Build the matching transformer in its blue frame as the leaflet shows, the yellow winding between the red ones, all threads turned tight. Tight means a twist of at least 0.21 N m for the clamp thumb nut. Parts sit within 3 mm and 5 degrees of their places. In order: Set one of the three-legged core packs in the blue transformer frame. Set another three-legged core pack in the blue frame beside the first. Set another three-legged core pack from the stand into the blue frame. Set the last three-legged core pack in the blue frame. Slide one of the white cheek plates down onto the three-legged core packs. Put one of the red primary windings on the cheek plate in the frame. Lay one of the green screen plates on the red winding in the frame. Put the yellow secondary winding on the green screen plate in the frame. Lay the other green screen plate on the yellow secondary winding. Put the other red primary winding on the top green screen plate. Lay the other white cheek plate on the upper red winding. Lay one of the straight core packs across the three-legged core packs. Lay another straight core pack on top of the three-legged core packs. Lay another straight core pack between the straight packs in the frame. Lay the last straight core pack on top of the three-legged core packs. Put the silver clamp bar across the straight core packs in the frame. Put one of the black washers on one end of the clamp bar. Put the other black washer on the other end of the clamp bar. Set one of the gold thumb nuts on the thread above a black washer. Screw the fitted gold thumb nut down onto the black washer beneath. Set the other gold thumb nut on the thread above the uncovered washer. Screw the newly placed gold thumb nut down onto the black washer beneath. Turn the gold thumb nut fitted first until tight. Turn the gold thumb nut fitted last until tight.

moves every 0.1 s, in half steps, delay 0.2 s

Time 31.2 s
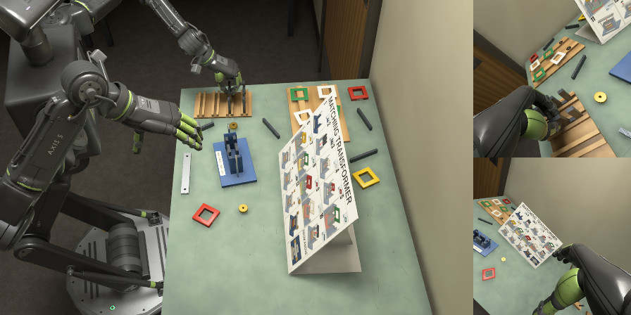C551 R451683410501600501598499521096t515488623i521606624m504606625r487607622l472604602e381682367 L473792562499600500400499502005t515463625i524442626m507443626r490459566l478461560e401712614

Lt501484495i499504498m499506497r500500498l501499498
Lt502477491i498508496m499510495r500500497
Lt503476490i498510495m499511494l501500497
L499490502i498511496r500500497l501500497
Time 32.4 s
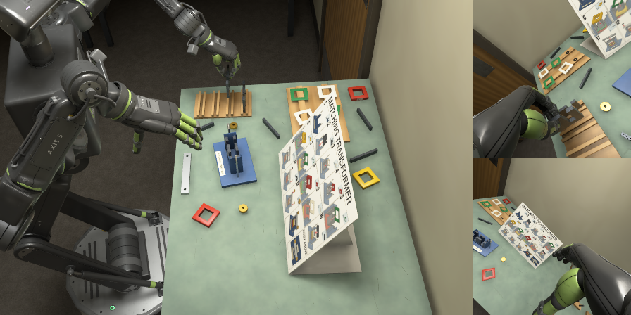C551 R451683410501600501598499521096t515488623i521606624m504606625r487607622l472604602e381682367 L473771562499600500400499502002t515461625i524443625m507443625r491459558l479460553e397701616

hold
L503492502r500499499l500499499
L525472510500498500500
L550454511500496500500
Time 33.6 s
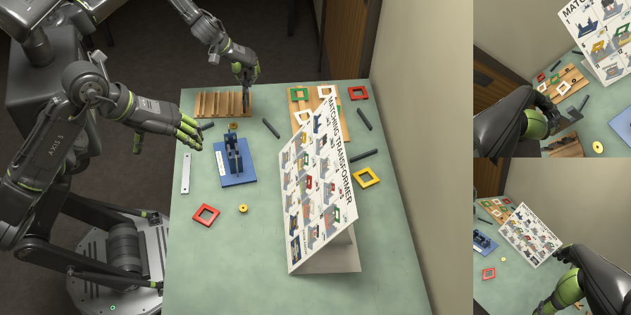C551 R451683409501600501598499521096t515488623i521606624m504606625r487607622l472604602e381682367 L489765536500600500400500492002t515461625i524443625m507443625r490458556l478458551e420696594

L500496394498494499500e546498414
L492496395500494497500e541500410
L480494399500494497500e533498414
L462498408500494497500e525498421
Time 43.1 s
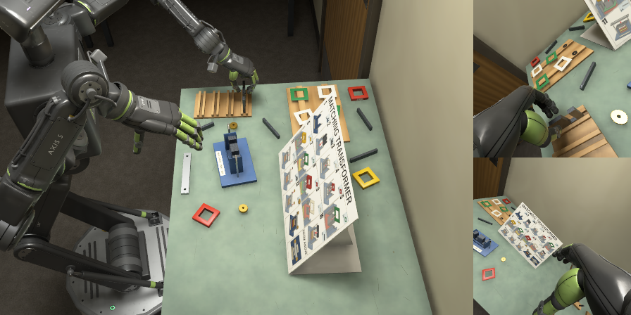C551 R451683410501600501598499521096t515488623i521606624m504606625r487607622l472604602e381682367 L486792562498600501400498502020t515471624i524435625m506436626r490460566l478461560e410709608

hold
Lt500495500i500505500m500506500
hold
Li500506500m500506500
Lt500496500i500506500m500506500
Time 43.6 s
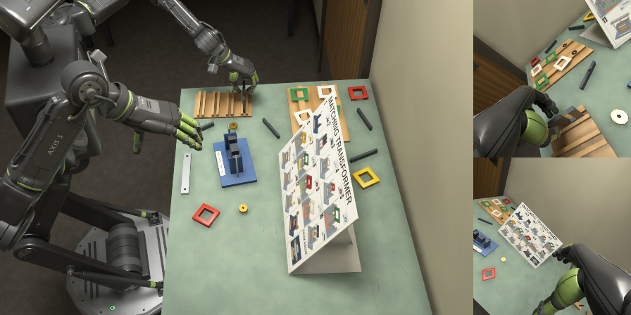C551 R451683410501600501598499521096t515488623i521606624m504606625r487607622l472604602e381682367 L486792562499600501400498502016t515469624i524437626m506438626r490460566l478461560e410709608

Lt500496500i500506500m500506500
Lt500496500i500506499m500506499
Lt500501500i500506500m500501499
Lt501492497i499504498m500504497l501500499
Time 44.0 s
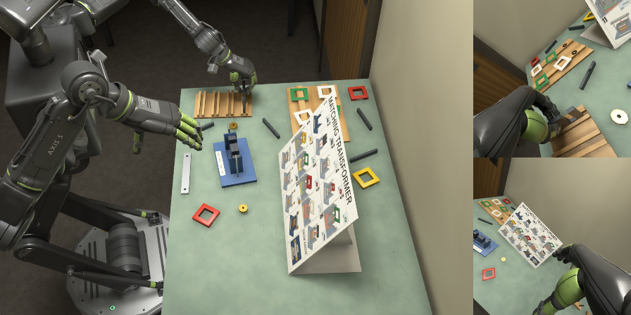C551 R451683410501600501598499521096t515488623i521606624m504606625r487607622l472604602e381683367 L486792562499600501400499502006t515465625i524444626m506445626r490460566l478461560e410709608

Lt502483494i498506497m499507496r500500497l501500497
Lt503476490i498508495m499510495
L497496500t503478492i498509496r500500497
L497490500r500500497l501499497
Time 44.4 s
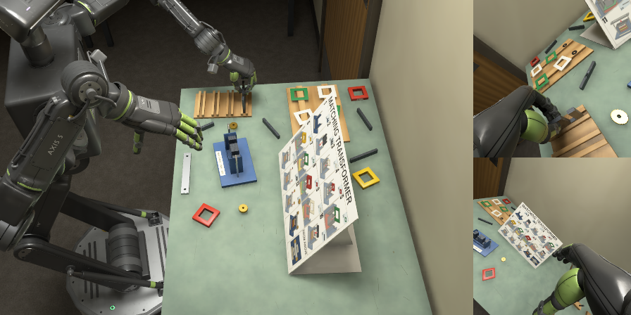C551 R451684410501600501598499521096t515488623i521606624m504606625r487607622l472604602e381683367 L486792562498600501400498502003t515464624i523446625m506446625r490460564l479461558e410709608

L497478500t502480492
L499454502i498510496r500500497e492470504
L497432500m499511495r500499497l500500498e489458504
L497408500e482448507
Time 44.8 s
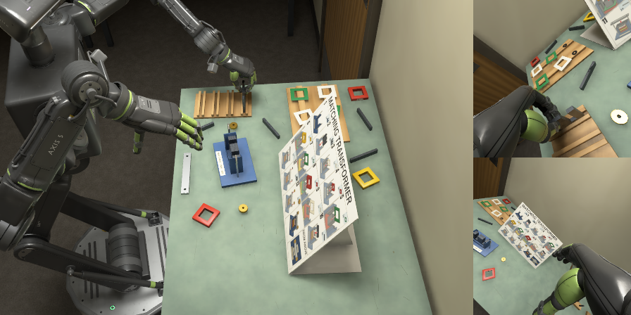C551 R451684410500600501598499521096t515488623i521606624m504606625r487607622l472604602e381683367 L486790562498600501400498502003t515463624i524445625m506445625r490460561l479460555e409707608

L497402500r500499497l500500498e481448505
L499432502e489466501
hold
Lr500499499l500499499
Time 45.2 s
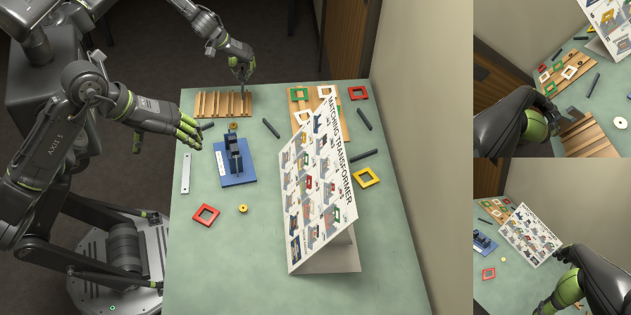C551 R451683410501600501598499521096t515488623i521606624m504606625r487607622l472604602e381683367 L486772562499600501400499502002t515463624i524445625m506446626r490459558l479460553e406697609

L499498502
L491494498
L463482482500498500500r499499499l500499499
L435470463501496498500
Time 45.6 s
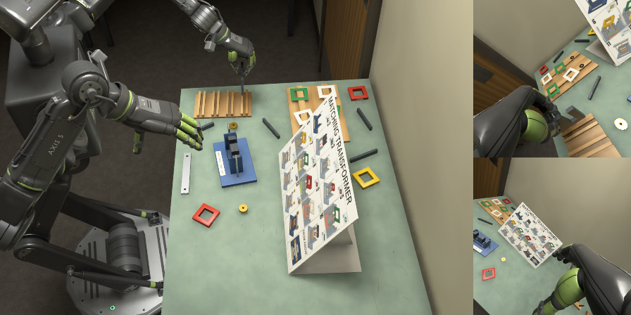C551 R451684410500600501598499521096t515488623i521606624m504606625r487607622l472604602e381682367 L486771562498600501400498502002t515463624i524445625m506445626r490458557l478459552e406697609

L430468444500494497500
L439476428501494498500e513476483
L453484416501494498500
L464490409501494498500
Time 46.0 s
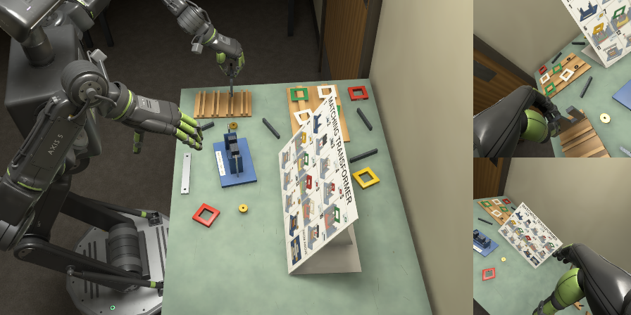C551 R450683410501600501598499521096t515488623i521606624m504606625r487607622l472604602e381683367 L474766553500600501400500499002t515463624i524445625m506445626r490458556l478458551e404694609

L472492405501494498500
L476494406501494498500e562488429
L478496407500494500500e559484420
L479496406500494500500
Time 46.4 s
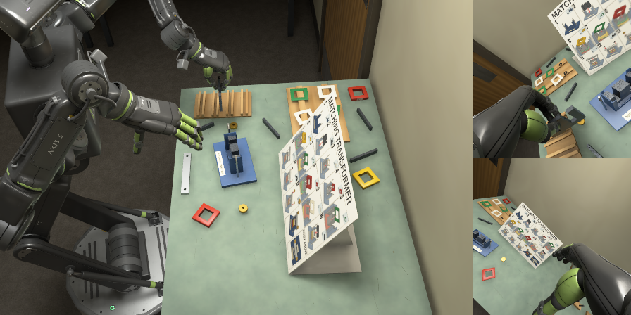C551 R451684409500600501598499521096t515488623i521606624m504606625r487607622l472604602e381682367 L467765533501600502400502494002t515463624i524445625m506445626r490458556l478458551e416691597

L480496404501494498500
L482498405501494498500
L495502408501492498500
L513508414501494498500e536510401
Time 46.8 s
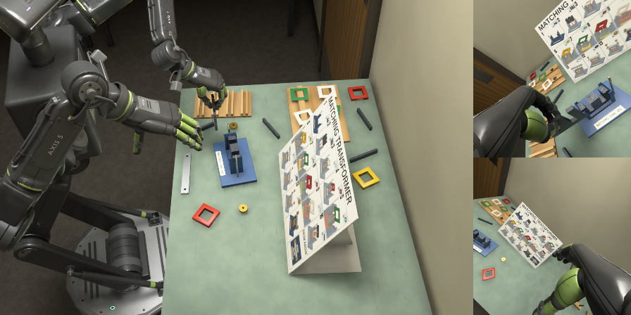C551 R451684409501600501598499521096t515488623i521606624m504606625r487607622l472604602e381682367 L464765513502600503401502490002t515463624i524445625m506445626r490458556l478458551e427690578

L544514440501494498500e525514425
L562518472e516522457
L545514494498498499500e509518479
L518502503
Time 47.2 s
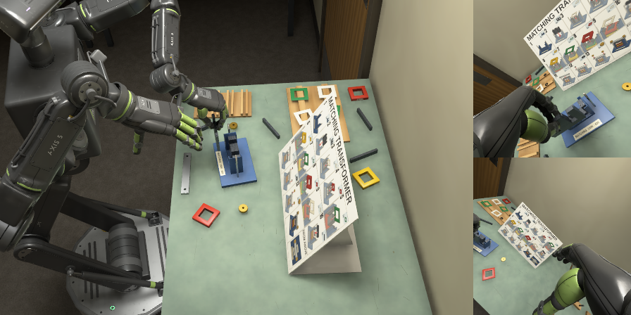C551 R451684409501600501598499521096t515488623i521606624m504606625r487607622l472604602e380682367 L470767497503600505401504485002t515463624i524445625m506445626r490458556l478458551e433694562

hold
hold
hold
hold
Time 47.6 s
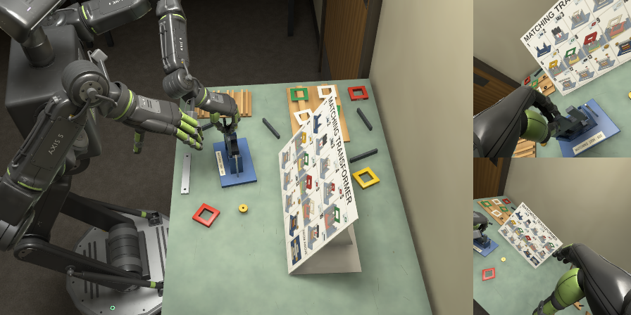C551 R451683410501600501598499521096t515488623i521606624m504606625r487607622l472604602e380682367 L474769496503600504401504484002t515463624i524445625m506445626r490458556l478458551e434694562

L499506502501500498500
L499514502502500497500
L496516502
L496512502
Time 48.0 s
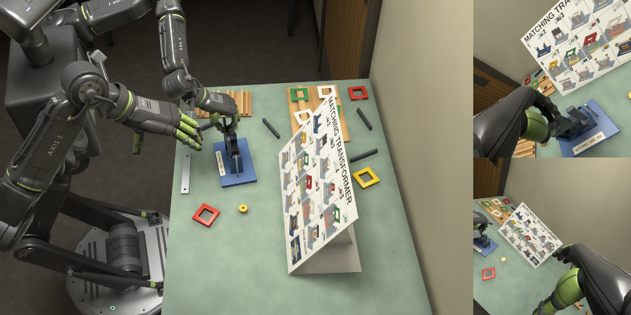C551 R451684409501600501598499521096t515488623i521606624m504606625r487607622l472604602e381682367 L474770496504600505401505485002t515463624i524445625m506445626r490458556l478458551e434695561

L496510502
L499510502
L499512502
L499512502
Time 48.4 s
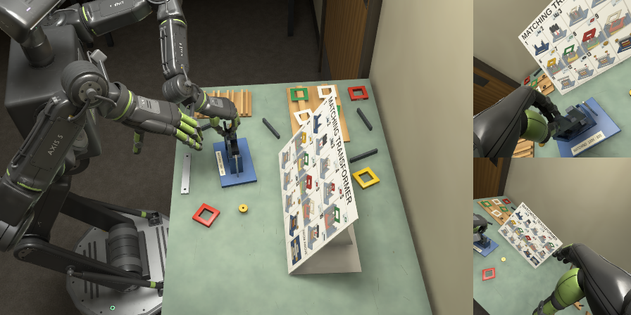C551 R451683410501600501598499521096t515488623i521606624m504606625r487607622l472604602e380682367 L474774496505600506401505485002t515463624i524445625m506445626r490458556l478458551e434697561

L499524502
L497538500
L497540500
L497532500e504518488
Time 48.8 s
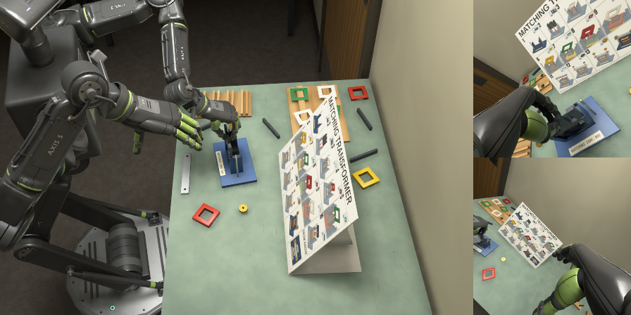C551 R451683409501600501598499521096t515488623i521606624m504606625r487607622l472604602e380682367 L474779496504600506401505485002t515463624i524445625m506445626r490458556l478458551e435702560

L498522503i497511495r500499500
L498514503
L498506503
L497500500
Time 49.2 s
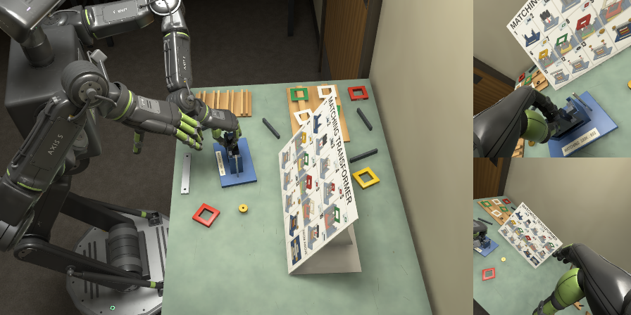C551 R451684409501600501598499521096t515488623i521606624m504606625r487607622l472604602e381682367 L474786496504600506401505485002t515463624i524445625m506446626r490457556l478458551e436705559

hold
hold
Lt502485495i498508497m500508496
Lt500495499i499503499m500503499
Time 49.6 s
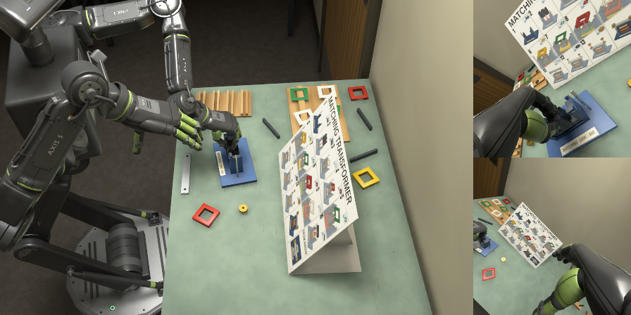C551 R451684409501600501598499521096t515488623i521606624m504606625r487607622l472604602e381682367 L474787496505600506401505485002t515463624i524445625m506446626r490457556l478458551e436705559

Lt500501500i500499500m500499500
Lt500503500i500497500m500497500
Lt500504500i500495500m500495500
Lt500503500i500495500m500494500r500501502l500501501
L498500503r500503503l500501504
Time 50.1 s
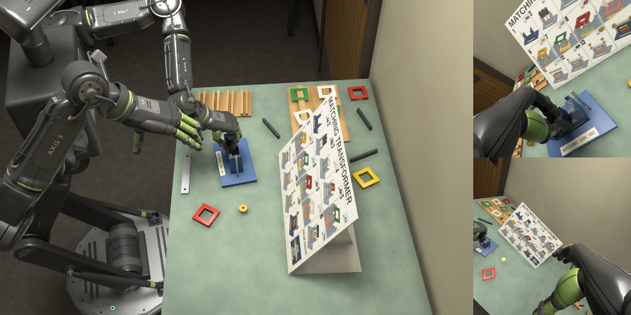C551 R451684409501600501598499521096t515488623i521606624m504606625r487607622l472604602e381682367 L474787496505600506401505485007t515465624i524443625m507444626r490457556l478458551e436705559

Li500498500m500498499r500502506l500501503
L499498502r500500505l501501505
L499488502r500500504
L497476500l500500503
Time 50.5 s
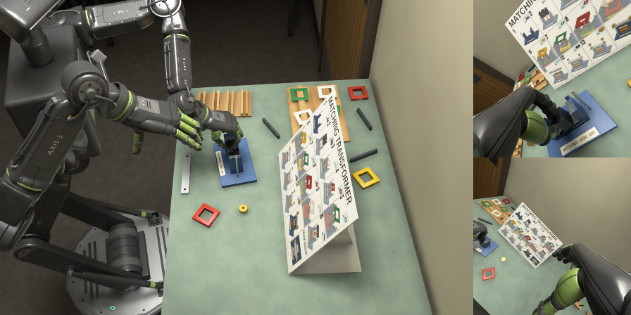C551 R451684409501600501598499521096t515488623i521606624m504606625r487607622l472604602e381682367 L474787496505600506401505485014t515468624i524439625m507439625r490459560l478460554e436705559

L497460500r500500502l500500502
L504452505t500507500i500494500m500494500r500500502
L539464522500502500500t500518500i500482500m500482500r500500502l501500501e494478518
L575486540499504502500t500527500i500474500m500478500l501500501e495494524
